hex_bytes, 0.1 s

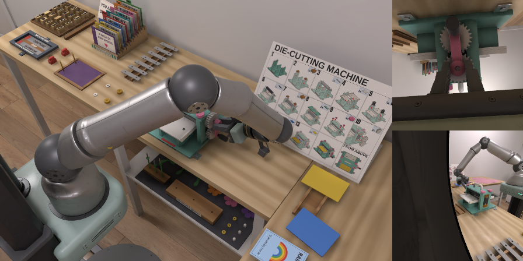R 34 878 817, -70 46 55, -62 0 -78, 23. Camera 981, -4 74 67, 100 5 0

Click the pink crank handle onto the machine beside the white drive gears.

7F080681D800800800E22
